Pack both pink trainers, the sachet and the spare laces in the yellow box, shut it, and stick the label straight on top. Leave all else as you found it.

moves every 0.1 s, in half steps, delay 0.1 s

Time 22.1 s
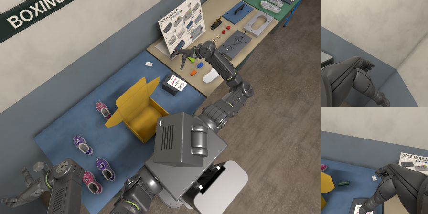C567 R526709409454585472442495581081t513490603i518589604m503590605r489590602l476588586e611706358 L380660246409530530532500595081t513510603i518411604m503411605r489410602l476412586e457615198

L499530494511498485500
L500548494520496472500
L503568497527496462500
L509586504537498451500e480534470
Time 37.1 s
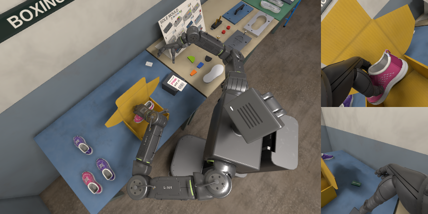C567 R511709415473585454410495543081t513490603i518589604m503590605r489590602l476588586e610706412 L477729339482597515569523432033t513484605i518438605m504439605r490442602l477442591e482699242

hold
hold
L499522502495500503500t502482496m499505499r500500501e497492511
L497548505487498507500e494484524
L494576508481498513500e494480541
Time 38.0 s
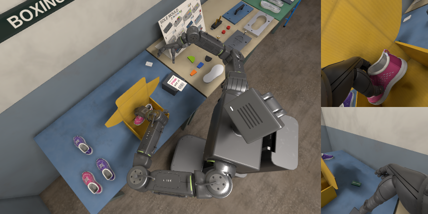C567 R511709415473585454410495543081t513490603i518589604m503590605r489590602l476588586e610706412 L475746341473596500568519429033t513484605i517438605m503439605r490443603l477442591e482697250

L497576505484500510500e514528538
L499560502491500506500
L500546500
L501528498
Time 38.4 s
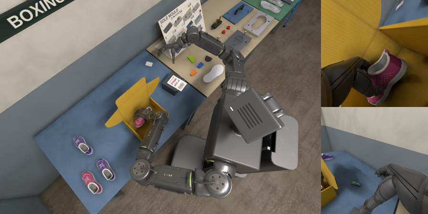C567 R511709415473585454410495543081t513490603i518589604m503590605r489590602l476588586e610706412 L474758342468594491567516428033t513484605i517438605m502439605r490443602l477442591e484702256

hold
hold
hold
hold
L503498497t500486497i500508498m500504499r500501500
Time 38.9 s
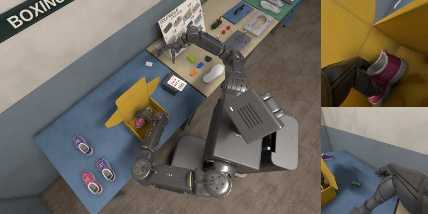C567 R511709415473585454410495543081t513490603i518589604m503590605r489590602l476588586e610706412 L474761341468594491567516428033t514484605i517438605m502439605r490443602l477442591e485704257

L507494494t500495500i500503500m500501500
L512474489t500501500i500499500m500499500r500499500l500499500
L516446483t500501500i500499500m500499500r500499500l500498500e487470491
L523414478t500501500i500498500m500498500r500497500l500497500e474424496
L528392470t500501500i500498500m500497500r500497500l500497500e467368506
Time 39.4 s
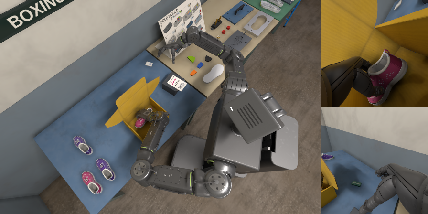C567 R511709415473584454410495543081t513490603i518589604m503590605r489590602l476588586e610706412 L475758340468594491567516428037t514487605i517437606m502438606r489442602l477441591e484702256

L519386452500498500500t500505500i500495500m500494500r500493500l500493500e466340490
L500392434502494500500t499506500i500493500m500492500r500489500l500488500e476356463
L466420416504490499500m501494500r500490500e485400423
L437450405505488497500t499502500i500497500l501495500
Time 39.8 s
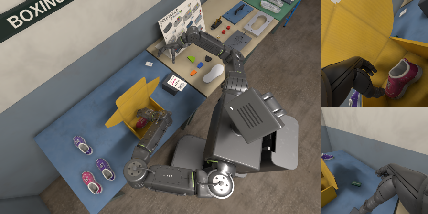C567 R511709416473584454410495543081t513490603i518589604m503590605r489590602l476588586e610706412 L478741334467594492567518428046t513491605i517432606m502432606r489435602l477434592e479681254

L412474399505488497500l500498500
L404486399508488498500
L400492398508488498500l500499500e519488382
L400494400508488498500e524490393
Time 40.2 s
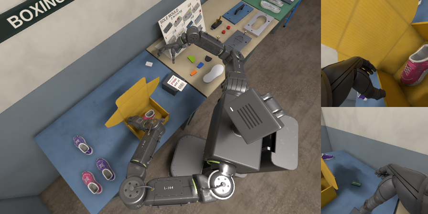C567 R511708415473584454410495543081t513490603i518589604m503590605r489590602l476588586e610706412 L466734319469595494572519433051t513493605i517429606m503429606r489429602l477427592e479674235

L400494398508488498500e530490398
L400492398508488498500e532492407
L400494398508486498500e533496417
L400494398508486500500e533498428
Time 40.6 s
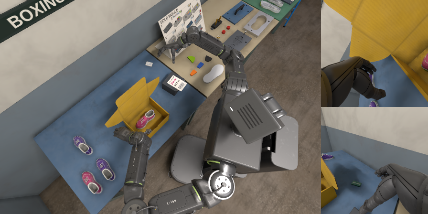C567 R511709415473584454410495543081t513490603i518589604m503590605r489590602l476588586e610706412 L450734303471596496577521439051t513493605i517429606m503429606r489429602l477427592e483673218

L402496397508486500500e530498441
L402494397510486499500
L402492397510484498500
L402492397512482497500
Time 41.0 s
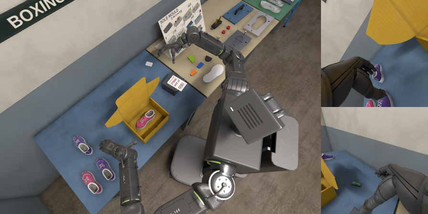C567 R511709415473584454410495543081t513490603i518589604m503590605r489590602l476588586e610706412 L434733287472596498581522446051t513493605i517429606m503429606r489429602l477427592e488672207

L405494394514478497500
L409494395518474497500
L423496400522468497500e514502482
L440496412524464496500
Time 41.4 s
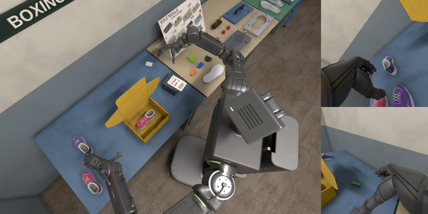C567 R511708415473585454410495543081t513490603i518589604m503590605r489590602l476588586e610706412 L418732271475597503587524457051t513493605i517429606m503429606r489429602l477427592e492673201

L471496435525460494500
L500498461527458493500
L527502483527458493500
L543504497527458493500
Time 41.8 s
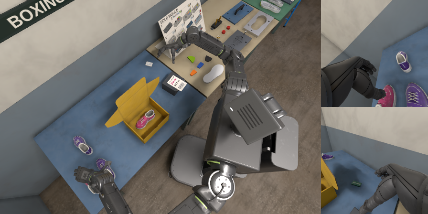C567 R511708415473585454410495543081t513490603i518589604m503590605r489590602l476588586e610706412 L411732259477597511595525480051t513493605i517429606m503429606r489429602l477427592e494674198

L546506501527460493500
L543508497527460493500
L530512488527460493500
L517516477527458493500
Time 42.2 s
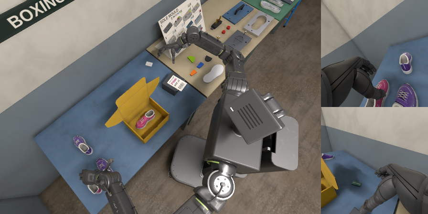C567 R511708415473585454410495543081t513490603i518589604m503590605r489590602l476588586e610706412 L417733259477595521597522506051t513493605i517429606m503429606r489429602l477427592e497676195

L500520461527458493500
L482524447527460493500
L461528429527460491500
L445532415525460492500e499508502
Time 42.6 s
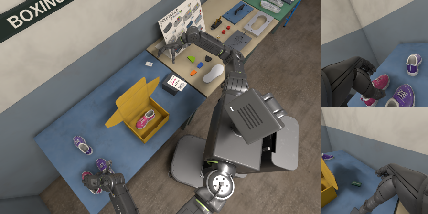C567 R511708415473585454410495543081t513490603i518589604m503590605r489590602l476588586e610706412 L418736255475592529594516531051t513493605i517429606m503429606r489429602l477427592e499679193

L438532411525462494500e492504508
L439530412523464494500e492508510
L446524425519470495500e489510513
L458518439514476497500
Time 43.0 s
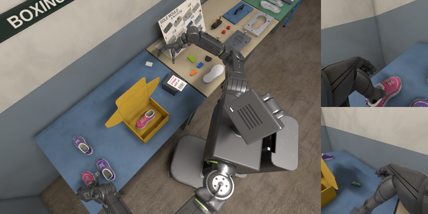C567 R511709415473585454410495543081t513490603i518589604m503590605r489590602l476588586e610706412 L409741241472589537585505552051t513493605i517429606m503429606r489429602l477427592e498680194

L474512461508484500500
hold
hold
hold
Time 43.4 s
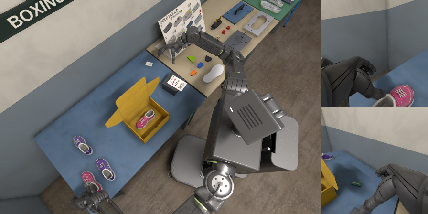C567 R511708415473585454410495543081t513490603i518589604m503590605r489590602l476588586e610706412 L403744234469587540579500561051t513493605i517429606m503429606r489429602l477427592e497682195

L502498500500500500500
hold
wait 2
L506512517501496496500t500506500i500493500m500493500r500493500l500494499
L511526534504490491500t500508500i500492500m500491500r500491500l500492498
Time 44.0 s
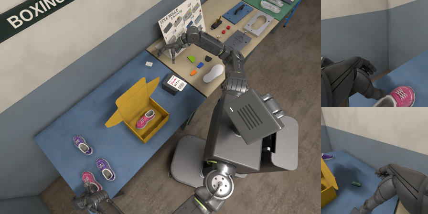C567 R511708415473585454410495543081t513490603i518589604m503590605r489590602l476588586e610706412 L403744234469586540579500562052t513493605i517429606m503429606r489429602l477427592e497682195

L516542554507486486500
L515550560507484486500
L512556555505486488500
L508558541504490491500i500499500
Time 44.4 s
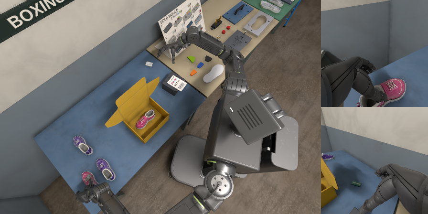C567 R511708415473585454410495543081t513490603i518589604m503590605r489590602l476588586e610706412 L404751242472587540574493567067t512501605i517421606m503420606r489420602l477419589e494684200

L503556526
L499552513e485520531
L500536506
hold
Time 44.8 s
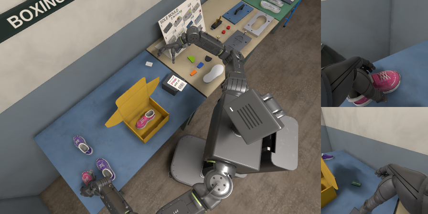C567 R511708415473585454410495543081t513490603i518589604m503590605r489590602l476588586e610706412 L405760246474588540571489569068t512501605i517420606m503420606r489420602l477419589e491688205

hold
hold
hold
Lt500497500i500504500m500504500r500504500l500504502
hold
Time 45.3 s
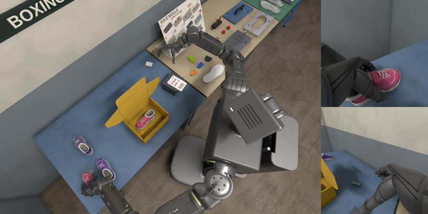C567 R511708415473585454410495543081t513490603i518589604m503590605r489590602l476588586e610706412 L405761247474588540571490569068t512501605i517420606m503420606r489420602l477419589e490689207

Lm500504500r500504500l500504502
Lt500497500i500504500m500505500r500504500l500504501
Lm500505500r500504500l500505501
Lt500497500i500504500m500505500r500505500l500505500
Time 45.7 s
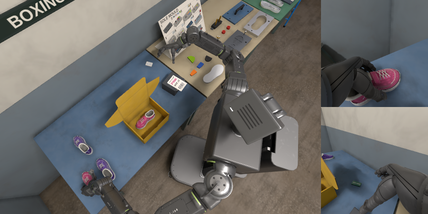C567 R511708415473585454410495543081t513490603i518589604m503590605r489590602l476588586e610706412 L405761247474588540571490569059t513497605i517426606m503426606r489426602l477426592e490689207

Li500504500m500505500r500505500l499502499
Lt500497500m500505500r500505500l499499499
Li500504500m500505500r500505500
Lt500498500i500504500m500506500r500505500l500502499
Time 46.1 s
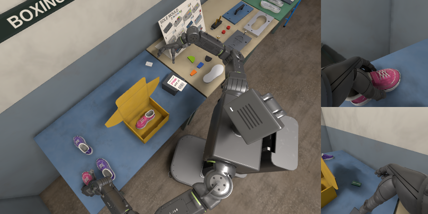C567 R511708415473585454410495543081t513490603i518589604m503590605r489590602l476588586e610706412 L405761247474588540571490569051t513494605i517430606m503432606r489432602l477430592e490689207

Lt500497500i500504500m500506500r500505500
Li500505500m500506500r500505500l500504500
Lt500497500i500505500m500506500r500505500l500505500
Lt500497500i500506500m500506500r500505500l500505500
